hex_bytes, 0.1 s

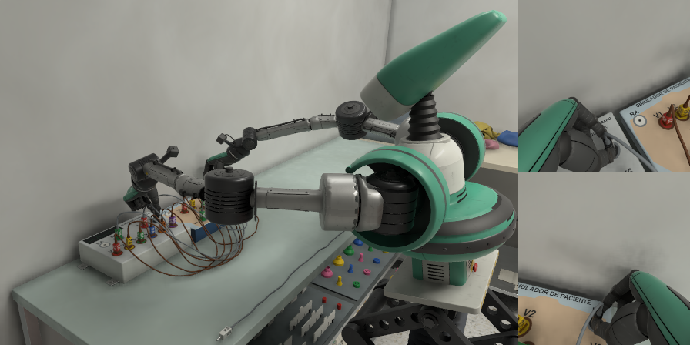R -161 538 1353, -28 93 -26, -70 -1 71, 2, tips 16 35 124, 16 58 125, 6 45 63, -10 43 56, -22 42 51. L -293 525 1119, 26 93 27, 77 -3 -64, 2, tips 15 -33 125, 16 -56 126, 7 -45 65, -10 -42 58, -21 -41 52. Base. Camera 1419, 1 34 94, 100 -2 0

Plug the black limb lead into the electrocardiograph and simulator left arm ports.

800800800800800800FFC81A8807A68267807A6800800800800800800800800800800800800800800800FFF80D7997C081F86A7B1800800800800800800800800800800800800
